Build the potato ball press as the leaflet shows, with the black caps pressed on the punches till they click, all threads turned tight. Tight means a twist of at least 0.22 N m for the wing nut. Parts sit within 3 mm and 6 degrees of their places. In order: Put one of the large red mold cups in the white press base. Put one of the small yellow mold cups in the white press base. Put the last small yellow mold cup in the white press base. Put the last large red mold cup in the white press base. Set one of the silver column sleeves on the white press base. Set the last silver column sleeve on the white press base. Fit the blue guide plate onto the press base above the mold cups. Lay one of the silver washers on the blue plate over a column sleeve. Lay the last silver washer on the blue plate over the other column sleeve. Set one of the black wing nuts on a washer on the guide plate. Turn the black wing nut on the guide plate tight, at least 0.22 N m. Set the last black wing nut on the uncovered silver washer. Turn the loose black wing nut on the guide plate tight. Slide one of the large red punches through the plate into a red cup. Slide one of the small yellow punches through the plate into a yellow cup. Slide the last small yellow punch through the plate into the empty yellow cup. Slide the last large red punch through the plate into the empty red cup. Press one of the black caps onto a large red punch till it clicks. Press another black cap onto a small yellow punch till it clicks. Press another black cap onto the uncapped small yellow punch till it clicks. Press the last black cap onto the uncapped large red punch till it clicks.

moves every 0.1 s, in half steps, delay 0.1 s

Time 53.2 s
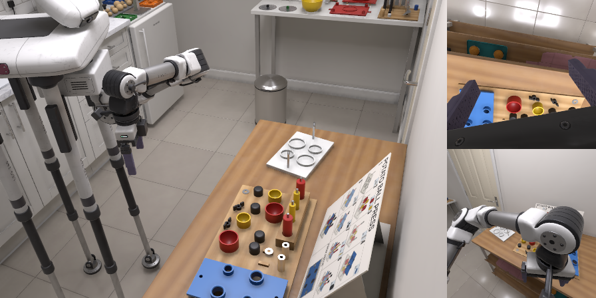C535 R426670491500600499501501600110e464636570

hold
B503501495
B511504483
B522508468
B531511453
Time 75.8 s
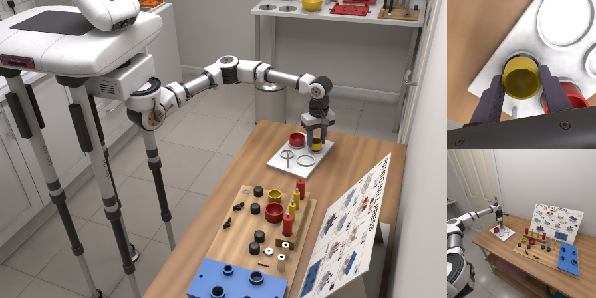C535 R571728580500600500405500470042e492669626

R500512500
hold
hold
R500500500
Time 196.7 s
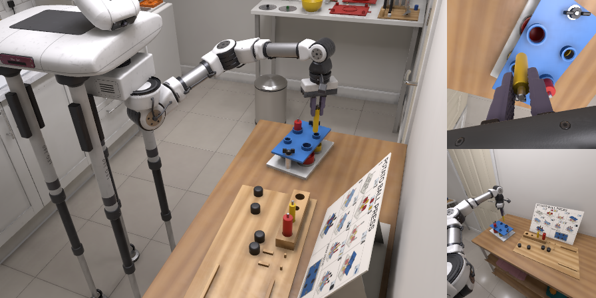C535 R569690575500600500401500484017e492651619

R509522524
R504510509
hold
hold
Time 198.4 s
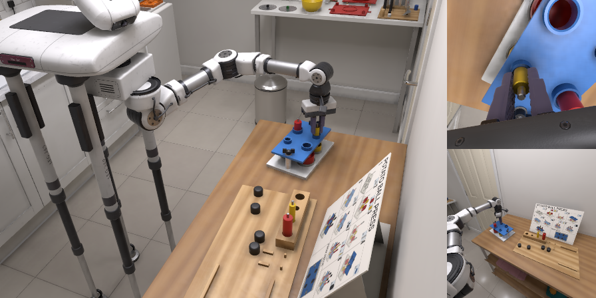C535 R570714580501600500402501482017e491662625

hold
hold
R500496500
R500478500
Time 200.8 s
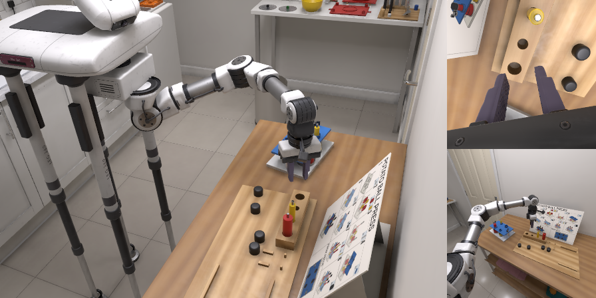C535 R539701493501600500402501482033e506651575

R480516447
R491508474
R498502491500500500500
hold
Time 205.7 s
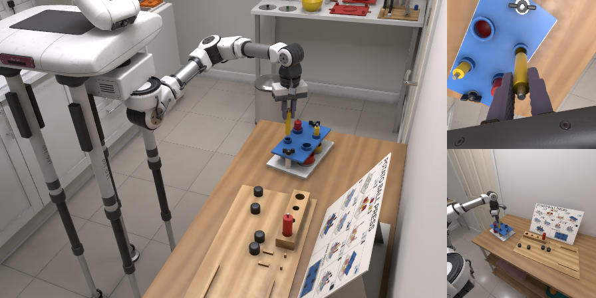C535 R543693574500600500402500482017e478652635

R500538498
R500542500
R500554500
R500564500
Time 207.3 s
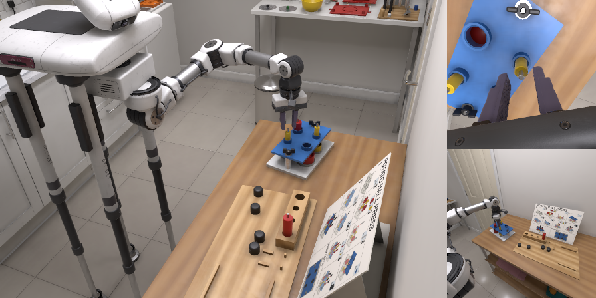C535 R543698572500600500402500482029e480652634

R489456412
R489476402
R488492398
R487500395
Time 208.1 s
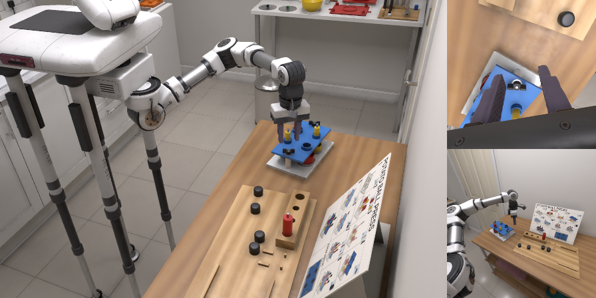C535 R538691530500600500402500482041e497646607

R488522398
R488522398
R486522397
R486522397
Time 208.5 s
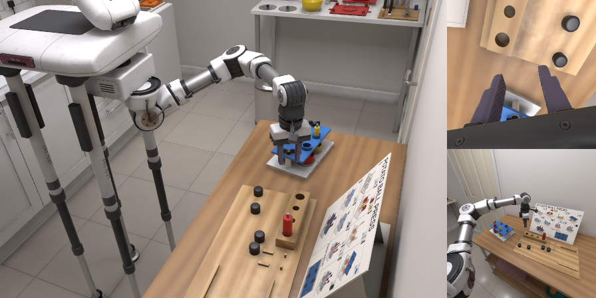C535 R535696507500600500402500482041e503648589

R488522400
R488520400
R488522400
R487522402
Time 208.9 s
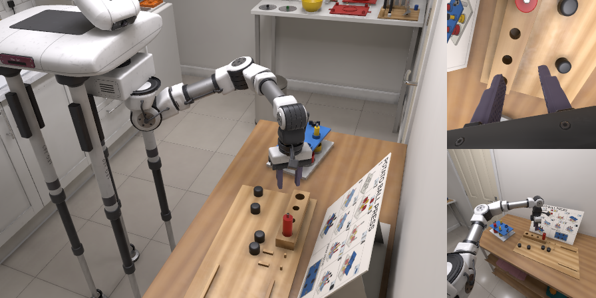C535 R532700485499600500402499482041e506650569

R491520425
R494514452
R499508477
hold
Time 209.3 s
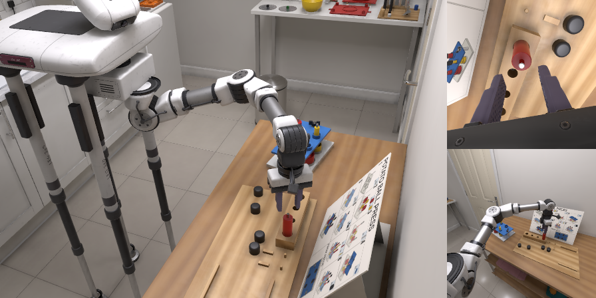C535 R530704471500600500402500482041e505653557

hold
hold
R500512500
R500528500
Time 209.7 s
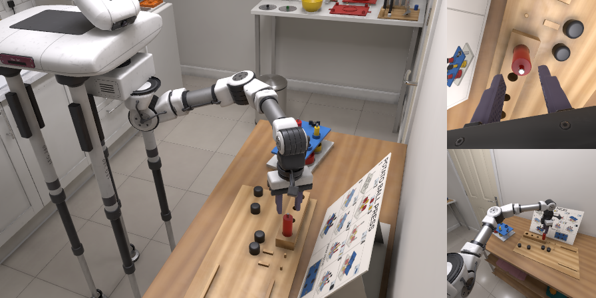C535 R531705471500600500402500482041e505653558

R500544500498500500500
R500552500
R500546502
R500534500
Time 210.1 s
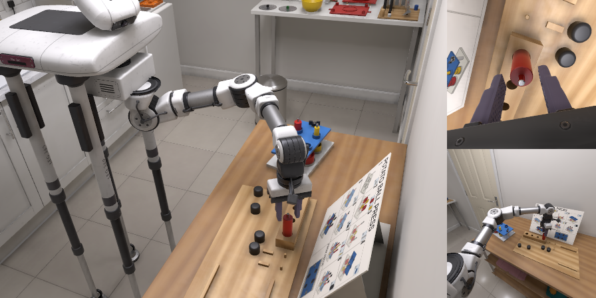C535 R531714471500600499402500482041e507658559

R500518500
hold
hold
R500500500500500500474
hold
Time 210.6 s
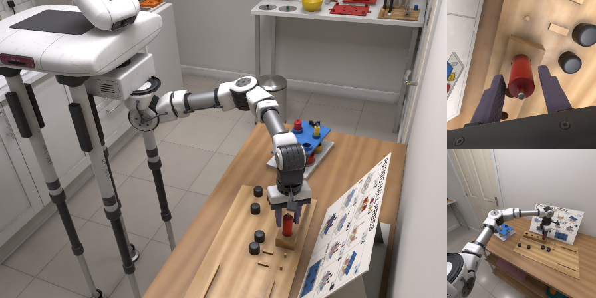C535 R531718471500600499402500482041e507659559

hold
hold
hold
hold
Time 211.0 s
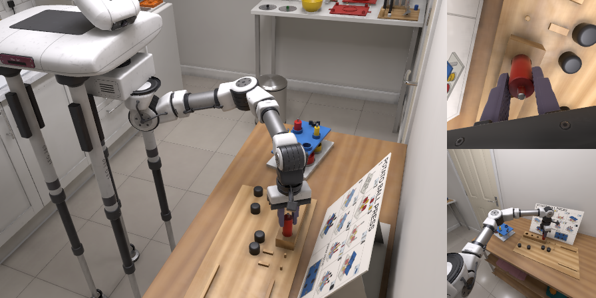C535 R531718471500600499402500482026e507659559

R500496500
R500478500
R500454500
R502424502
R502402509
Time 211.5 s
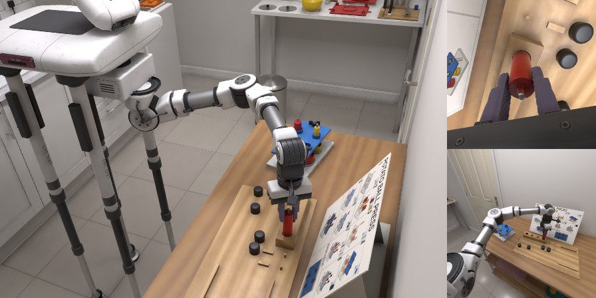C535 R531708471500600499402500482026e506655559

R508398530
R515410554
R525432579
R530456594
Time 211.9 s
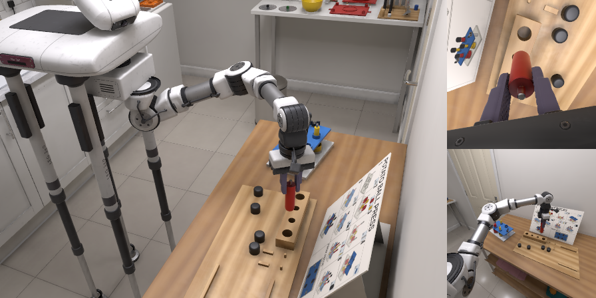C535 R534689482500600499402500482026e504646567

R532476602
R531488606
R533496607
R533502607
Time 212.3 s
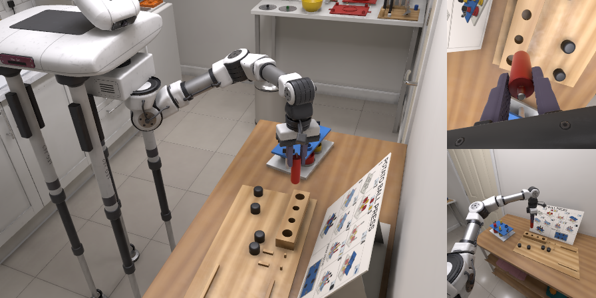C535 R541686504500600499402500482026e502644585

R533510607
R531512606
R531512606
R531512606
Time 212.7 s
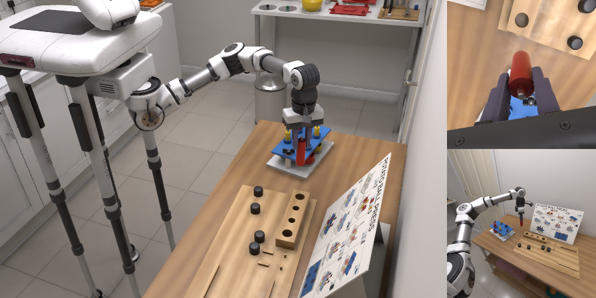C535 R548688527500600499402500482026e498646602

R533514607
R534514605
R534512605
R530512602
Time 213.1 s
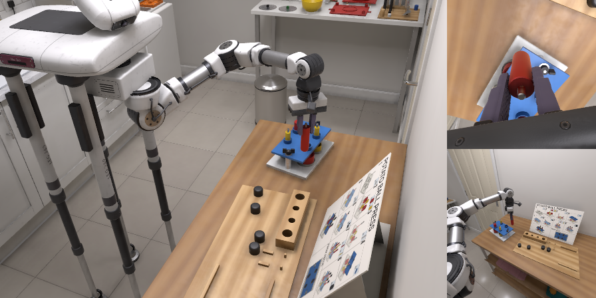C535 R555691550500600499402500482026e493649615

R524512580
R515512554
R509508526
R502502509
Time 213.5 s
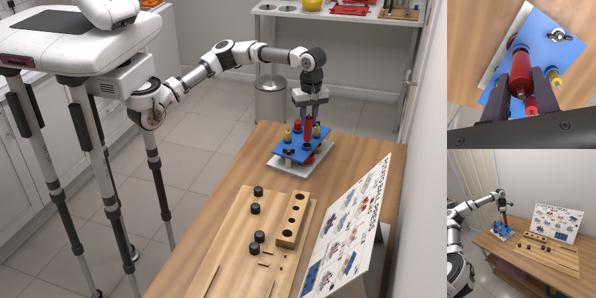C535 R559693563500600499402500482026e491651621

hold
hold
R500512500
R500528500498500500500
R500538500
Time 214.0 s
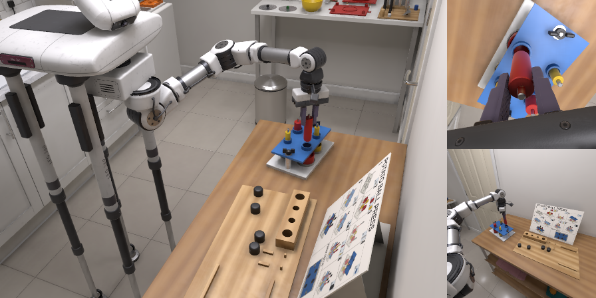C535 R559695564500600499402500482026e490653622

R500542500
R498554500
R498564500
R500560500
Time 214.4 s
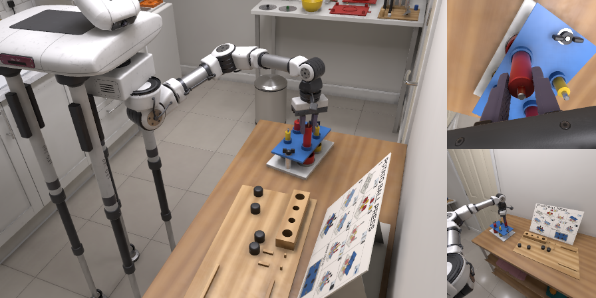C535 R559706564500600499402500482026e491658624

R500546500500500500512
R500524500
hold
hold
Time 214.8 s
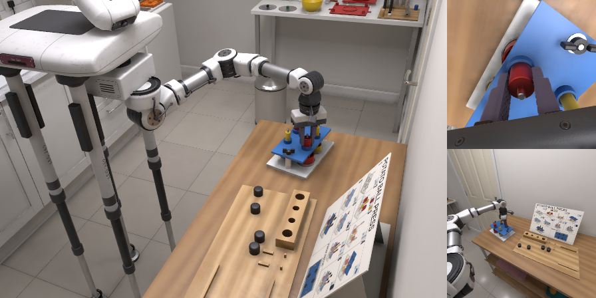C535 R559714564500600499402500482026e491661625

hold
hold
R500498500
R500482500
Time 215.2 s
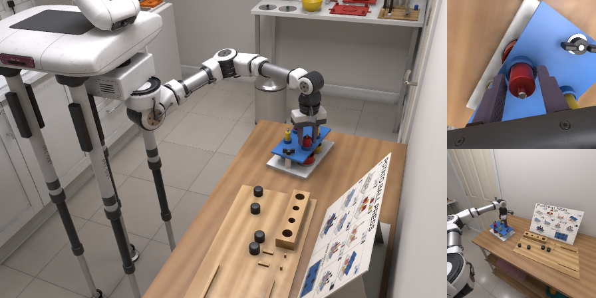C535 R559714564500600499402500482038e491661625

R498462500
R495434495
R488416489500500500506
R465430470
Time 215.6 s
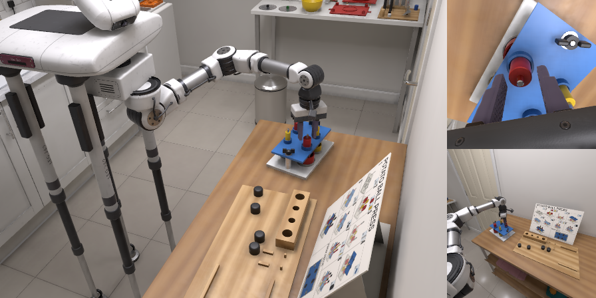C535 R558703563500600498402500482038e490655623

R443460452
R429492439
R425514436
R425530438
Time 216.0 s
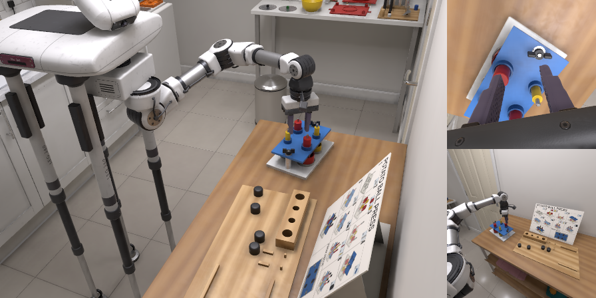C535 R546697552500600499402500482044e489651623

R427538438
R429542439500500500500
R429546439
R430550441e519514479
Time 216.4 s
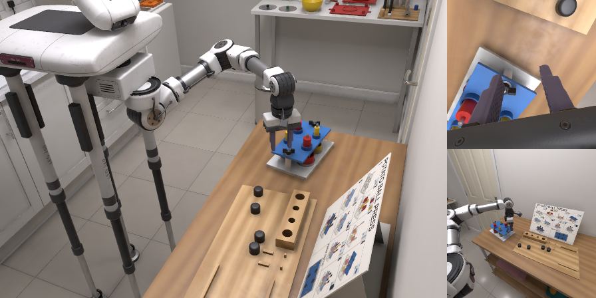C535 R530705539501600499402501482044e491652621

R434554444e521518476
R441564449e524522472
R450568457e524526472
R465560470500500500500
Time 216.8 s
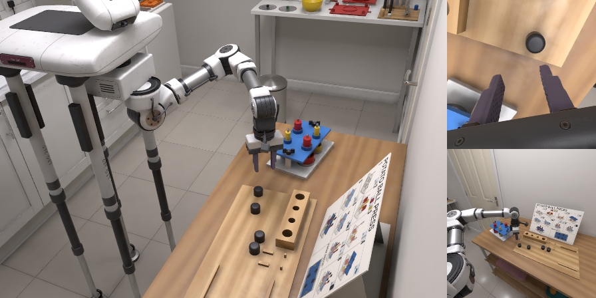C535 R516718527501600499402501482044e496656615

R482544486
R495524495
hold
hold
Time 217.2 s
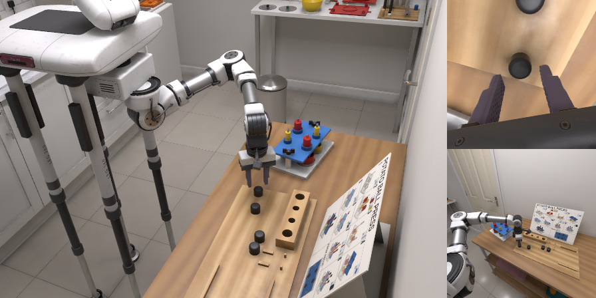C535 R513726524501600499402501482044e497659614

hold
R502518500
R504536501
R502544500
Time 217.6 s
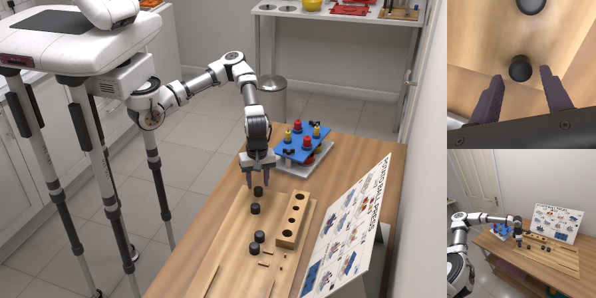C535 R513730524501600499402500482044e498661614

R502538500500500500475
R500524500
hold
hold
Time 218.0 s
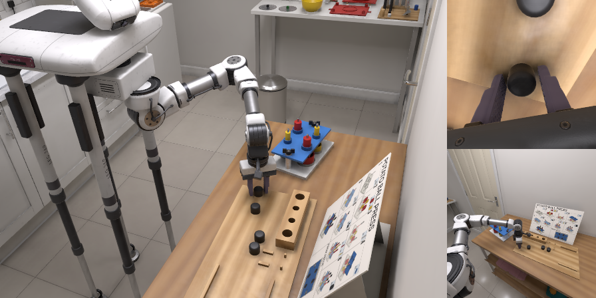C535 R513735524501600499402500482031e499664613

hold
hold
R500496500
R500482500
R502460502
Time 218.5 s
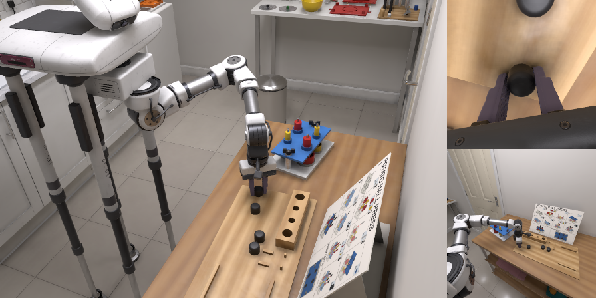C535 R513734524501600499402500482031e498663613

R506432509500504500500
R512412519500510500500
R521408535500518500500
R533416550502526500500
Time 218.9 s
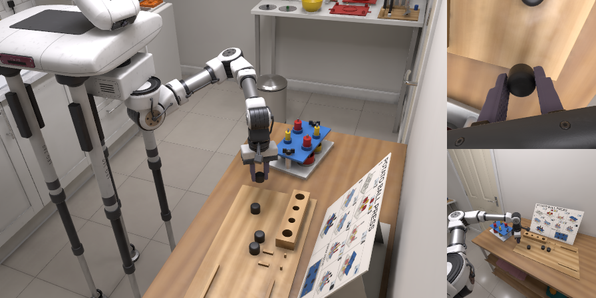C535 R516716528501600499401501489031e494655617

R540430563502532500500
R546442573500536500500
R549454579500540500500
R553466582502544500500
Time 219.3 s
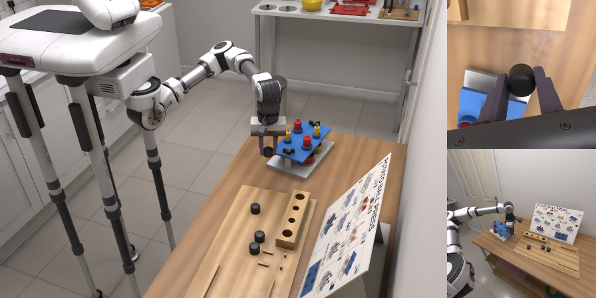C535 R525703543501600499401501516031e487654626

R556476585502546500500
R556482587500546500500
R556486587500546498500
R556488587500546498500e475492521
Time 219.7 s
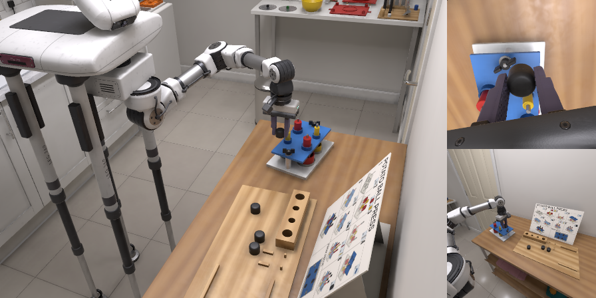C535 R538699562500600499412501548031e483657633

R555490589502546500500e478486516
R555488589500546500500e487498512
R558488587500546498500
R555490583500544498500
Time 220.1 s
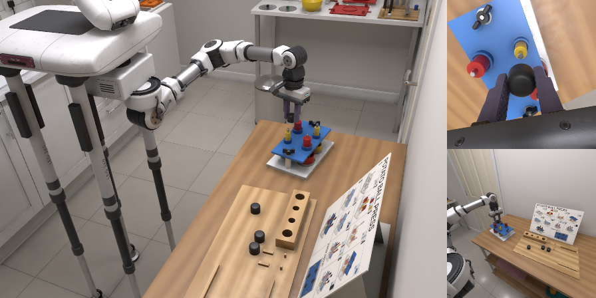C535 R550696581500600499434501575031e479657636

R542496566502536498500
R528500542502524498500e498494500
R514502521500512500500e498488498
R505500507500504500500
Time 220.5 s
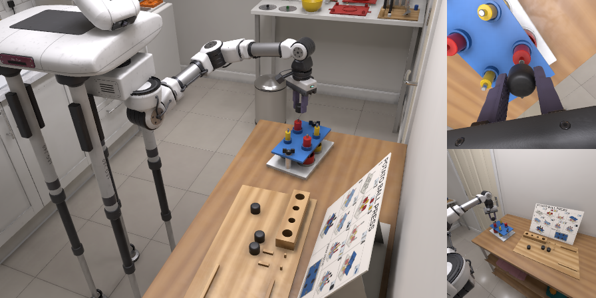C535 R556696592500600499449501586031e479656636

R500500500
hold
hold
hold
R495514495
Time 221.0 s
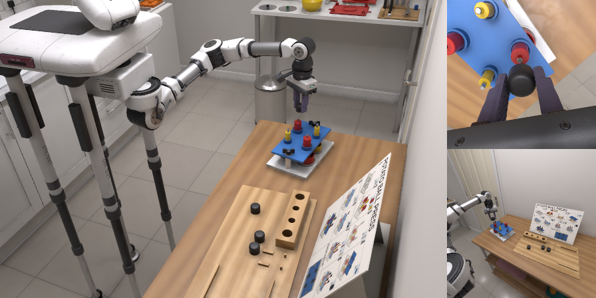C535 R556696592500600499449501586031e479656636

R491530492
R493538494
R496538497
R498534500
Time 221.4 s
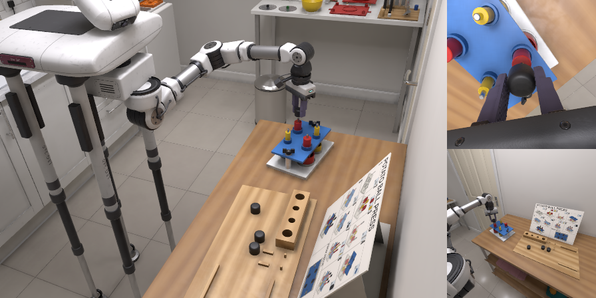C535 R555702591500600499449501586031e478660638

R500528500
R500524500
R500522500
R500528500
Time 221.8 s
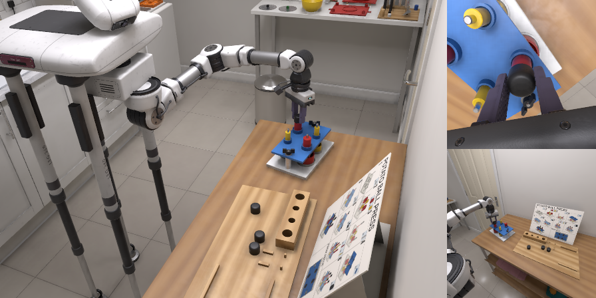C535 R555707591501600499449501586031e478662639

R500534500500500502500
hold
R502532498
hold
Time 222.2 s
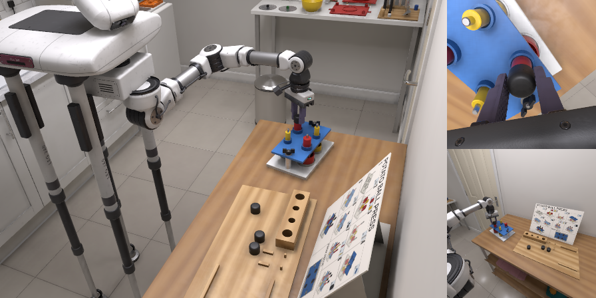C535 R555707591501600499449501586031e478662639

hold
R500514500
R500502500500500502512
R500500500
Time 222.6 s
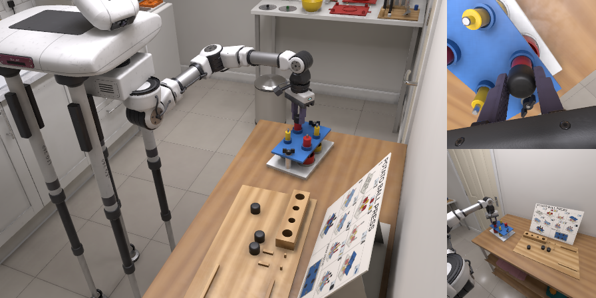C535 R555707591501600499449501586031e478662639

R500498500
hold
hold
hold
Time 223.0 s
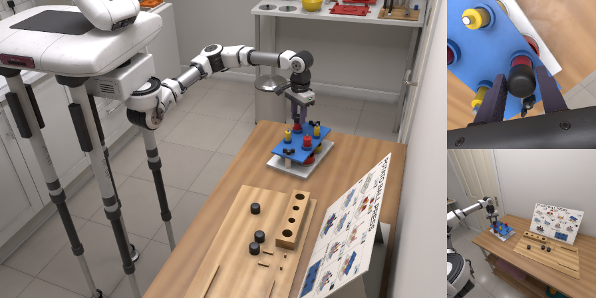C535 R555707591500600499449501586043e478662639

R500496500
R500480500
R499460496
R488440477
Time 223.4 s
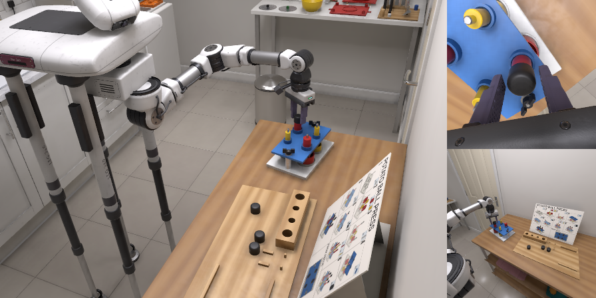C535 R555704591500600499449501586043e479660638

R475434454500500500503
R462454427
R453482411
R450502404
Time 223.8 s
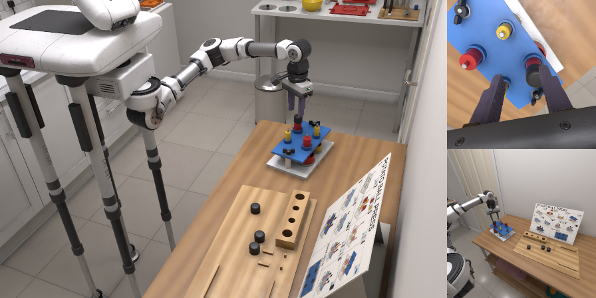C535 R549693579500600499449501586043e480654635

R450512404
R450520404
R450526404500500500500
R450530404
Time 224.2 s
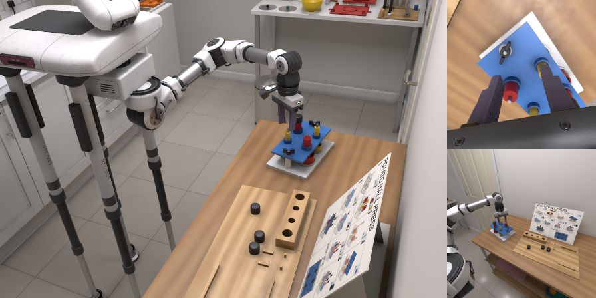C535 R538696558500600499449501586046e485653629

R452530406
R452530406
R452532406
R452534406
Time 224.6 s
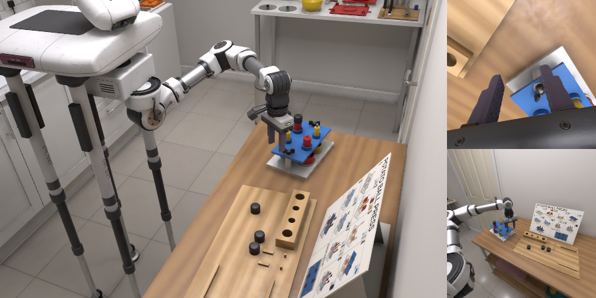C535 R527703537500600500449500586046e492653619

R451536408500500500500
R451538408
R453544411
R458556416
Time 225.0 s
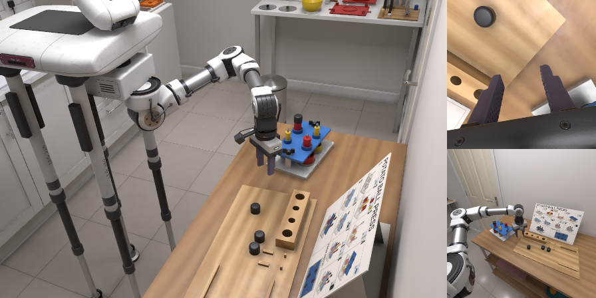C535 R516711517500600500449500586046e500654605

R462562427
R473558452
R486546477
R497526493
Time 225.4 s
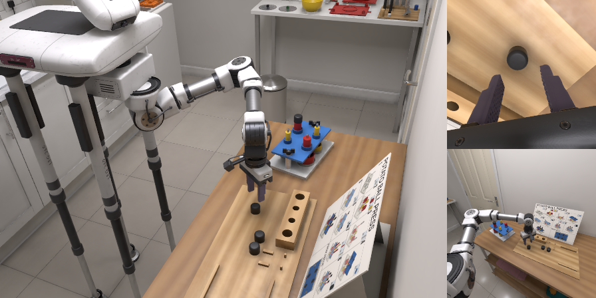C535 R510724504500600500449500586046e505659594

R500508498
hold
R500500500
R500504500
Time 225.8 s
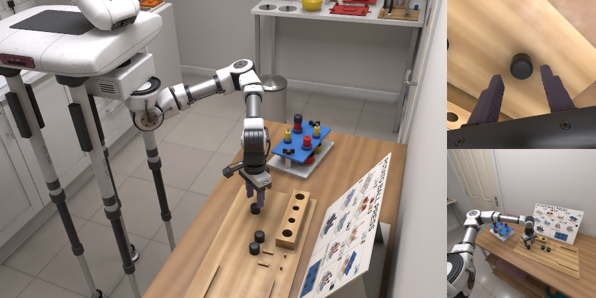C535 R509726503500600500449501586046e505660594

R500520500
R500536500
R500542500
R500540500500500500474
